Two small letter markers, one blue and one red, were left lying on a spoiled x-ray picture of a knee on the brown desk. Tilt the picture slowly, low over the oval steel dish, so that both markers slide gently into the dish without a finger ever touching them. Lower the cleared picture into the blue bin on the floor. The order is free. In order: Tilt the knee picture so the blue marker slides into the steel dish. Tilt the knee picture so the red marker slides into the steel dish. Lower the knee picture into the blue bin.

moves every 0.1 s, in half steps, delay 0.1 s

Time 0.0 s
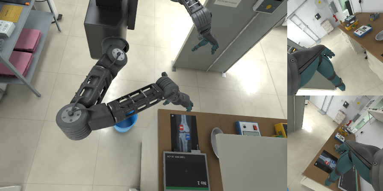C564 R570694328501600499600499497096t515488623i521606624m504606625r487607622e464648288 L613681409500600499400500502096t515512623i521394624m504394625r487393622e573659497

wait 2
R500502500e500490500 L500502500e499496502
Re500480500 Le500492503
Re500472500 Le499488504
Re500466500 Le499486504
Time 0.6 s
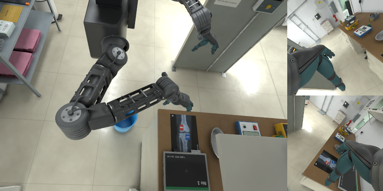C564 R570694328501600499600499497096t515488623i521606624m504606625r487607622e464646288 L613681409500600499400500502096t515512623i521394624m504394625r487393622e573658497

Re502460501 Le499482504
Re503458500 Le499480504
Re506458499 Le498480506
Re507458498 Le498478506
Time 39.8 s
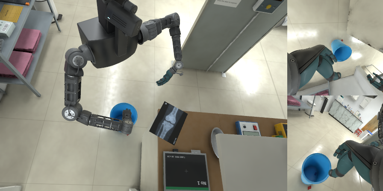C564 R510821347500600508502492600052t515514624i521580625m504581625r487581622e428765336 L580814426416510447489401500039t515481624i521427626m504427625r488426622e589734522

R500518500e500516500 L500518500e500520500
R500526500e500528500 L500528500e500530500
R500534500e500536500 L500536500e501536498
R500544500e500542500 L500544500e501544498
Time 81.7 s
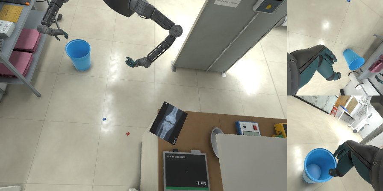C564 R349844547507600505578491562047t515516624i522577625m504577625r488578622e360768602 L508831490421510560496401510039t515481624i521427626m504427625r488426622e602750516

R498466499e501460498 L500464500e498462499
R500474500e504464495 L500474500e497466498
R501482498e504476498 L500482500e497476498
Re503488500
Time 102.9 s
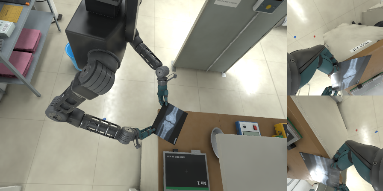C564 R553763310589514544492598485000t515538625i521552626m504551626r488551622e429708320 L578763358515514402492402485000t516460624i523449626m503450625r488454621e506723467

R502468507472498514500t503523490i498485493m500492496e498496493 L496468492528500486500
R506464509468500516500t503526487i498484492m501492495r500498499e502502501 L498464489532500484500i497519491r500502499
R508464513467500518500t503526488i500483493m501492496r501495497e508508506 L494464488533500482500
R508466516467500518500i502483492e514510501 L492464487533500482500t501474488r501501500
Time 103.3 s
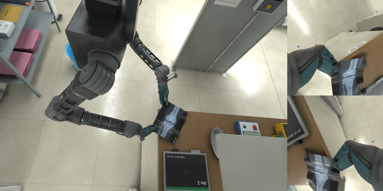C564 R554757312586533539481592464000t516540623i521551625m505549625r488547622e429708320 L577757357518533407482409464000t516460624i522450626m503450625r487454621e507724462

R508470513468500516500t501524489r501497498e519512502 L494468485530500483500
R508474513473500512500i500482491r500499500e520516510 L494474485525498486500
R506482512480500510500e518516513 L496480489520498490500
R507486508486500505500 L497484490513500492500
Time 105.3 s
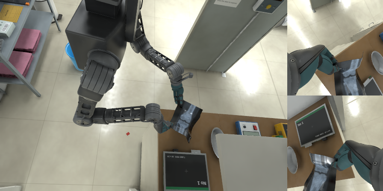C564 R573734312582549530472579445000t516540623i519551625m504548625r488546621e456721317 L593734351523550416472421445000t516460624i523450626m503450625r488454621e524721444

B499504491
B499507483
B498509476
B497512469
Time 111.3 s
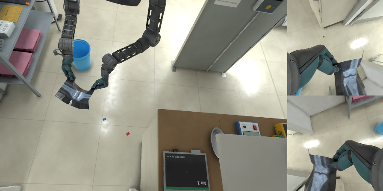C564 R417768390541548423443580520000t515540623i521551625m506549625r487548621e405723512 L459767376419548466444420520000t515460624i521450625m503450625r488453621e546723462

R533574452500492500500e504502445 L544576468502490501500
R536574452501492498500 L546576469502490501500
R536574452500490497500 L544574468500490500500
R532570454498490499500 L540570473500490500500t499473487i498520490m502506497r500501499
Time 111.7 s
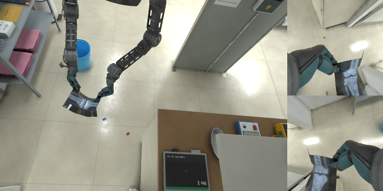C564 R423781381546548425443581517000t515540623i521551625m506549625r487548621e406724503 L467781370421548462443419516000t515461624i521450625m503450625r488453621e547723462

R528564459500492500500 L535564474500492500500
R525550466500494500500 L531554478500494500500e498496483
R519540474500496500500t502524489m499490494 L523542482500494500500t500473487i498519490m500504498e499496484
R513528482500496500500 L517528488
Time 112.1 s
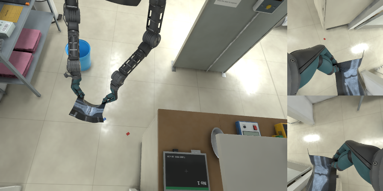C564 R429794373551547428443581513000t515540623i521551625m506549625r487548621e411723490 L475794364423548457442419513000t514460624i521451625m505450625r487452621e545722458

R508518489 L509518494
hold
L501502498500498500500
Rm498489493 Lm500507497
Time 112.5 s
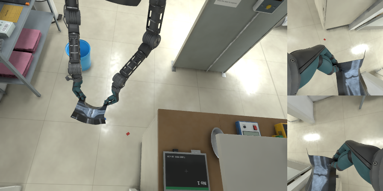C564 R431796371552547429443581512000t515540624i521550625m508549625r487547621e412722487 L476796363424548456442419512000t514460624i522451625m505448626r487452622e545722457

hold
Rm499490494r501498499
Rt502525489m502495498
R500502500 L500502500
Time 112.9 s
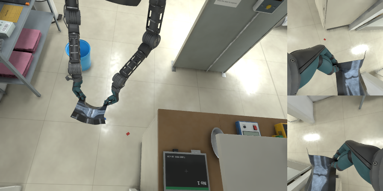C564 R430796371552547429442581512000t515540623i521551625m504549625r488547621e412722487 L476797363424548456442419512000t514460624i522451625m504449626r487452621e545722458

R500508500m501493496e494506498 L500508500t502473487e502506501
R500516500e494516498 L500516500e502516501
R497524500e497526500 L500524500e502526501
R500532500e500534500 L500532500e502534501
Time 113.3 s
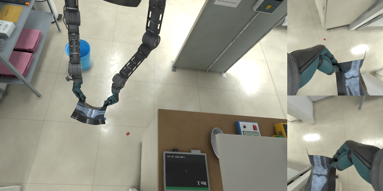C564 R430799371552548429442581512000t515540624i521551625m504549625r488547621e411724487 L476799363424548456442419512000t514460624i522451625m504449626r487452621e545723458

R503540500e500540500 L500540500e502540501
R500548500e501544498 L500548500e500544500
R500554500e502544497 L500554500e497544498
R500554500e504544495 L500554500e496544499
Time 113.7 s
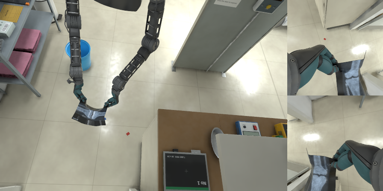C564 R430808371552548429442581512000t515540624i521551625m504549625r488547621e411731487 L476808363424548456442419512000t514460624i522451625m504449626r487452621e545731457

R501546498e501544498 L500548500e497544500
R498542499e500544500 L500542500e502544501
R500542500e500544500 L500542500t503473488m501508496e502544501
R499544502e500544500 L500544500e500544500
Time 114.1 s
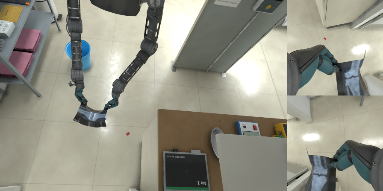C564 R430818371552547429442581512000t515540624i521551625m504549625r488547621e412741486 L476818363424548456442419512000t514460624i522451625m504449626r487452621e544740457

R500542500e500544500 L500542500e502544501
R500544500e500544500 L500544500m500507496e502544501
R500546500e500544500 L500546500e500544500
R500544500e500544500 L500544500e500544500
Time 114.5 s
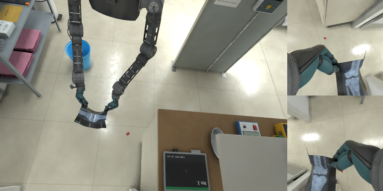C564 R430828371552547429442581512000t515540624i521551625m504549625r488547621e412752486 L476828363424548456442419512000t515460624i522451625m505449626r487452621e544751457

R500542500e500544500 L500540500e502544501
R500544500e500544500 L500544500e500544500
R500544500e500544500 L500544500e500544500
R500544500e500544500 L500546500e500544500
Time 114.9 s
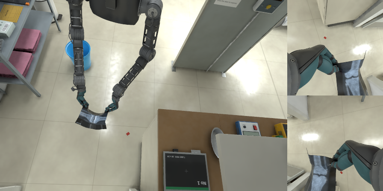C564 R431837371552547429442581512000t515540624i521551625m504549625r488547621e412761486 L476837363424548456442419512000t515460624i522451625m505449626r487452621e544760457

R500542500e500544500 L500542500t504473487e502544501
R500542500e499544502 L500542500e502544501
R500542500e500544500 L500542500e502544501
R500544500i498482492m501492496r500499500e500544500 L500546500e500544500
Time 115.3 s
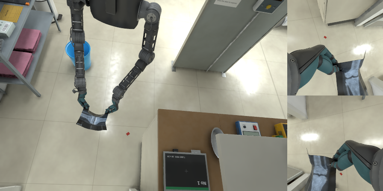C564 R430846371552547429442581512000t515540624i521551625m504549625r488547621e412770486 L476846363424548456442419512000t515460624i522451625m505449626r487452621e544770457

R500546500e500544500 L500546500e500544500
R500544500e500544500 L500544500e499544502
R500542500e500544500 L500542500e499544502
R500544500e500544500 L500542500e500544500
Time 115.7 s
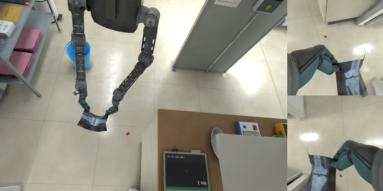C564 R430855371552547429442581512000t515540624i520551626m504549625r488548622e412779486 L476855363424548456442419512000t515460624i522451625m505449626r487452621e544779457

R500546500e500544500 L500544500e500544500
R500542500e500544500 L500542500e502544501
R500540500e500544500 L500542500e502544501
R500544500e500544500 L500544500e500544500
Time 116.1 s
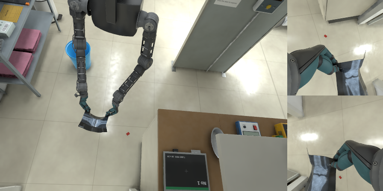C564 R431864371552547429442581512000t515540624i520551626m504549625r488548622e412788486 L476864363424548456442419512000t515460624i522451625m505449626r487452621e544788457

R500544500e500544500 L500544500e500544500
R500536500e498544503 L500536500e504544501
R500528500e496542505 L500526500e506540502
R500520500e498528503 L500520500e503528502
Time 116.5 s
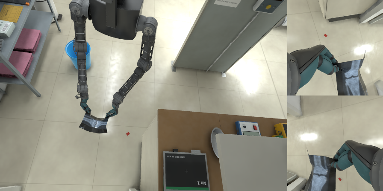C564 R430872371552547429442581512000t515540624i520551626m504549625r488548622e411797487 L476872363424548456442419512000t515460624i522451625m505449626r487452621e545797457

R500510500t501524489i499481491r500498499e500514500 L500512500e500514500
Le500502500
hold
hold
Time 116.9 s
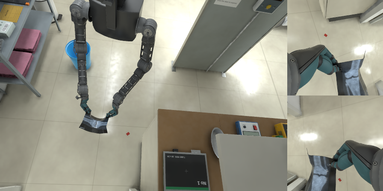C564 R430873371552547429442581512000t515540624i521550626m504549625r488547622e411799487 L476873363424548456442419512000t515460624i522451625m505449626r487452621e545798458

hold
Lt505473487r501503499
R500504500 L498502499
R500508500e501508498 L500508500e500508500
R500516500e500516500 L500516500e500516500
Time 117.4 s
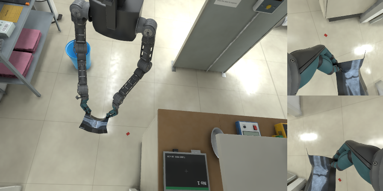C564 R430873371552547429442581512000t515540624i521550626m504549625r487547622e411799487 L476873363424548456442419512000t516460624i522450625m505449626r488452621e545799457

R500524500e500526500 L502526501e502526501
R500534500e500534500 L500532500e500534500
R500542500e500542500 L500540500e500542500
R500548500e501544498 L500546500e498544499
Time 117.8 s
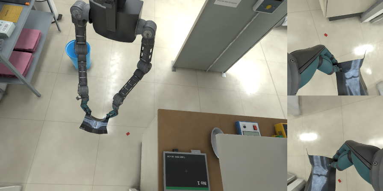C564 R430879371552548429442581512000t515540624i521550626m504549625r487547622e411806487 L476879363424548456442419512000t516460624i522450625m505449626r488452622e545805457

R500554500e502542497 L500554500e496544499
R500552500e502542497 L500552500e496544499
R500548500e501544498 L500550500e498544499
R500544500e500544500 L500544500e500544500
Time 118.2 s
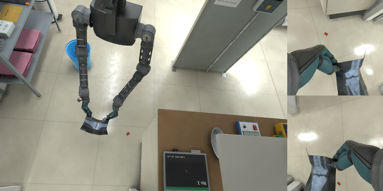C564 R430890371552547429442581512000t515540624i521550626m504549625r487547622e412815486 L476890363424548456442419512000t516460624i522450625m505449626r488452622e544814457

R500544500e500544500 L500544500e500544500
R500544500e500544500 L500544500e500544500
R500542500e500544500 L500544500e500544500
R500544500e500544500 L500544500e500544500
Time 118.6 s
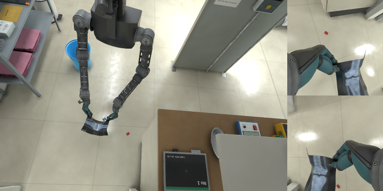C564 R430899371552547429442581512000t515540624i521550626m504549625r487547622e412824486 L476899363424548456442419512000t516460624i522450625m505449626r488452622e544823457

R500542500e500544500 L500542500e502544501
R500544500e500544500 L500544500e500544500
R500542500e500544500 L500542500e500544500
R500544500e500544500 L500542500e500544500
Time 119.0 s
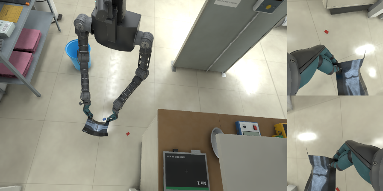C564 R431906371552547429442581512000t515540624i521550626m504549625r487547622e412831486 L476907363424548456442419512000t516460624i522450625m505449626r488452622e544830457

R500544500e500544500 L500544500e500544500
R500544500e500544500 L500544500e500544500
R500544500e500544500 L500546500e500544500
R500542500e500544500 L500542500e500544500
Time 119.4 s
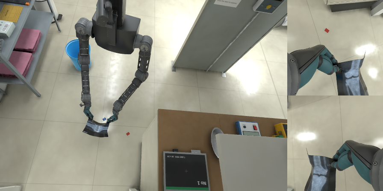C564 R431917371552547429442581512000t515540624i521550626m504549625r487547622e412842486 L476917363424548456442419512000t516460624i522450625m505449626r488452622e544841457

R500544500e500544500 L500544500m499508496e500544500
R500542500e500544500 L500542500e502544501
R500544500e500544500 L500544500e500544500
R500544500e500544500 L500542500e500544500
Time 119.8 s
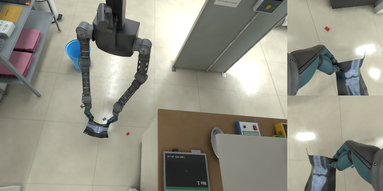C564 R431926371552547429442581512000t515540624i521550626m504549625r487547622e412851486 L476926363424548456442419512000t516460624i522450625m504449625r488453621e544850457

R497544500e500544500 L500544500m501509495e500544500
R500544500e500544500 L500544500e500544500
R500544500e500544500 L500544500e500544500
R500542500e500544500 L500542500e500544500
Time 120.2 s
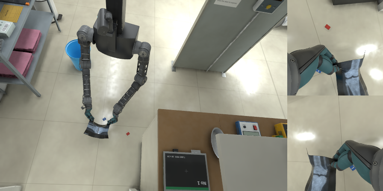C564 R430934371552547429442581512000t515540624i521550626m504549625r487547622e412858486 L476934363424548456442419512000t516460624i522450625m503449625r488453621e544857457

R500542500e500544500 L500542500e500544500
R500544500e500544500 L500544500e500544500
R500544500e500544500 L500544500e500544500
R500538500e499544502 L500538500e503544502
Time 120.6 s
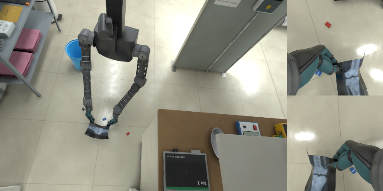C564 R430944371552547429442581512000t515540624i521550626m504549625r487547622e412869486 L476944363424548456442419512000t516460624i522450625m503449625r488453621e544868457

R500530500e496542505 L500530500e506542502
R500520500e498530503 L501520498e504530501
R500510500e499514502 L500512500e502514501
Le500502500
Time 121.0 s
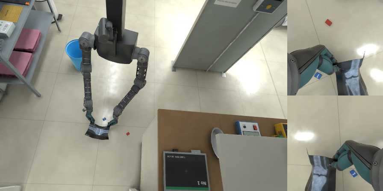C564 R430949371552547429442581512000t515540624i521550626m504549625r487547622e411875487 L476949363424548456442419512000t516460624i522450625m503449625r488453621e545875458

hold
hold
hold
R500504500 L500504500500502500500
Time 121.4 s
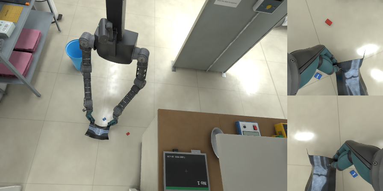C564 R430949371552547429442581512000t515540624i521550626m504549625r487547622e411875487 L476950363424548456442419512000t516460624i522450625m503449625r488453621e545875457

R501508498501500498500 L501506498
R501514498 L501512498
R502518497 L501518498
R502524497 L501526498
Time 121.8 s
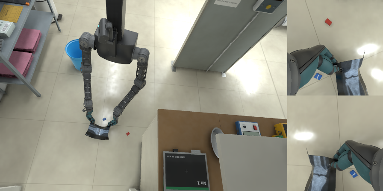C564 R431951371552548429443581513000t515540624i521550626m504549625r487547622e411875486 L476951363424548457442419512000t516460624i522450625m503449625r488453621e545875457

R502530497 L502532497
R502536494 L503536492
R502538491 L501538488
R500538487 L501536486
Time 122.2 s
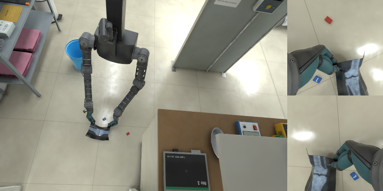C564 R431958370552547429443581512000t515540624i521550626m504549625r487547622e414874481 L477958362424548457443419512000t516460624i522450625m503449625r488453621e540874454

R496538485 L499536484
R498534483 L498534483
R499530482 L496530482
R499524484 L496524485
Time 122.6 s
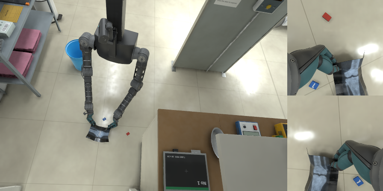C564 R431965367552547429443581512000t515540624i521550626m504549625r487547622e416870471 L476965359423547456443419512000t516460624i522450625m503449625r488453621e534871447

R498518486 L497518488
R498512493e501480466 L499512492
R498508496e498486476 L501508496
Re497494488
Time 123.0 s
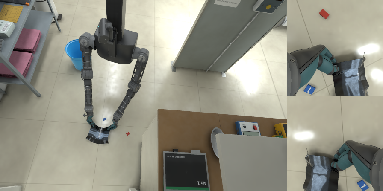C564 R431968364552547429443581512000t515540624i521550626m504549625r487547622e417866463 L476968356424547456443419512000t516460624i522450625m503449625r488453621e529868442

hold
hold
Rt500524489m501492495r501497499 Lt503474487i497520490m502510494
hold
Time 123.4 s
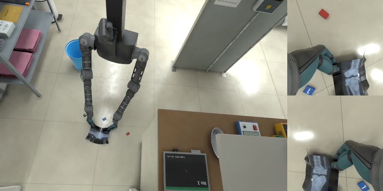C564 R430969365552547429443581512000t515540624i521550626m504549625r487547622e417866463 L476969356424548456443419512000t516460624i522450625m503449625r488453621e529868442

R500502500499500502500 L498504499m501509495
R500506500 L498508499m498506497r500501500
R501508498 L500508500
R500506497500502500500 L501506498
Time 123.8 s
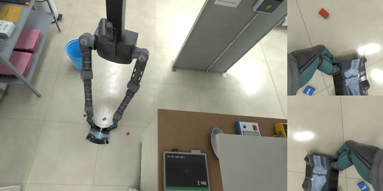C564 R430970365552547429442581512000t515540624i521550626m505549625r488547622e418864461 L476970356424548457443419512000t516460624i521450625m505449625r488453621e528867441

R500504497 Lt504474488i498519491m501509495
L500502500
hold
hold
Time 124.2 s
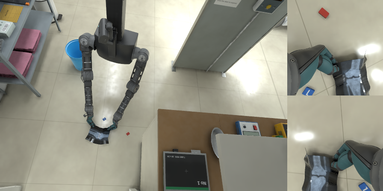C564 R430970364551547428443581513000t515540624i521550626m505549625r488547622e419863458 L476970356424548456443419512000t516460624i521450625m505449625r488454621e527866440

Li498519490m500508496
R500500503 L500502503
R503500520e474528545 L503502520
R509502542e462544577 L507502540
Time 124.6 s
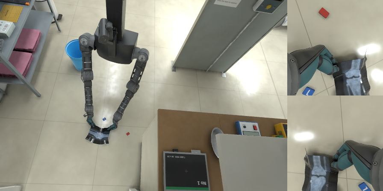C564 R430970364551547428443581512000t515540624i521550626m505549625r488547622e419863459 L476970356424548456443419512000t516460624i521450625m505449625r488454621e527866440

R512504561 L511502558
R513502562 L512502561
R511500556 L514502555e542522554
R510498547 L510500547
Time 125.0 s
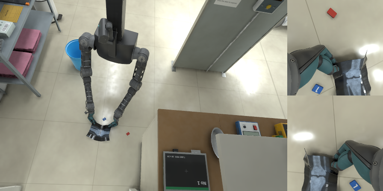C564 R432970374551548429442581513000t515540624i521550626m505549625r488547622e413872475 L478971366424548457442419512000t516460624i521450625m505449625r488454621e535873452

R509498544 L510498547
R510500550 L510498550
R511502556 L511502556
R511502556e490508553 L512502554
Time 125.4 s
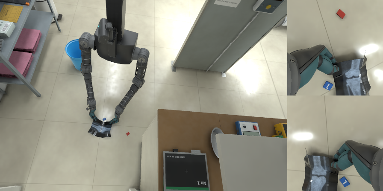C564 R434970384551548428442581513000t515540624i521550626m505549625r488547622e411876488 L480970376424548456442419512000t516460624i521450625m505449625r488454621e542876463

R511500558e486506555 L513500560e532504547
R523500612e484506605 L522500611e552502594
R537502680e494498665 L535502681499498502500e563494652
R544504718e509484679 L545506716e556478672
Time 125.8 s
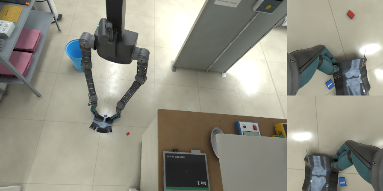C564 R437970397551547428442581512000t515540624i521550626m505549625r488547622e409877503 L483970390424548457442419513000t516460624i521450625m505449625r488454621e549877475

R541504703e519472652 L543506702e537466648
R528500643500500500500e522470611 L531500643
R515498576e525476576 L515496576
R507496530e524484545 L506496529
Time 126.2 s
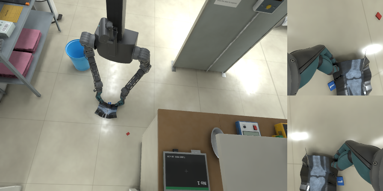C564 R446970440551548429442581513000t515540624i521550626m505549625r488547622e413871537 L492971432424548456443419512000t516460624i521450625m505449625r488454621e559871509

R503500512 L502500511
hold
hold
hold
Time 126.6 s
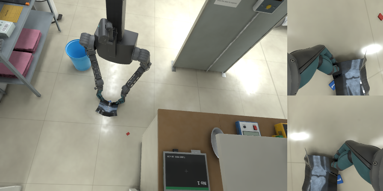C564 R447970442551548429442581512000t515540624i521550626m505549625r488547622e415870539 L492971434424547456443419513000t516460624i521450625m505449625r488454621e558870511

Lt503474488i498518491m500508495
hold
R501500496 L501500496
R500500497 L501500496
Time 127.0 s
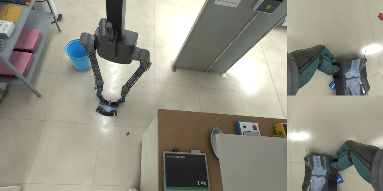C564 R447970442551548429442581513000t515540624i521550626m505549625r488547622e415871539 L492971434423547456443419513000t516460624i522450625m505449625r488454621e559870511

hold
hold
hold
R500494500 L500494500
